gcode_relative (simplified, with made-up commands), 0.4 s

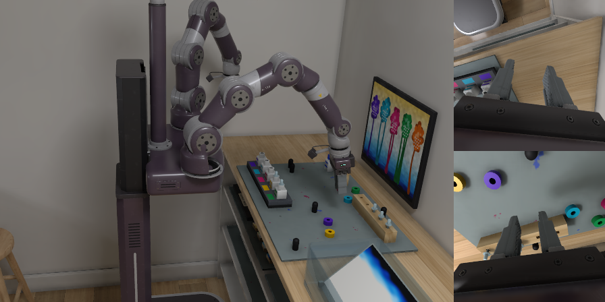R 535 -167 114, 16 -2 -99, 15 99 0, 30. L 256 387 204, 0 0 -100, 45 89 0, 46. Base. Camera -152 -1610 898, 18 90 -40, 98 -18 4

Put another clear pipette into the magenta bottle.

T1 G91 G1 X77.4 Y-46.0 Z-9.4 A0.3 B0.2 C3.9 S29.7
T2 G91 G1 X0.1 Y-0.4 Z0.1
